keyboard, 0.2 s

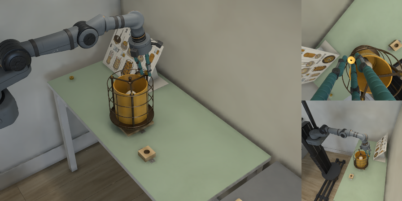R -26 1057 1525, 16 98 12, 56 1 -83, 33. Base. Camera 1333, 0 63 78, 100 1 0

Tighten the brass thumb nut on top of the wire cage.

> r1 k4 q24 l3
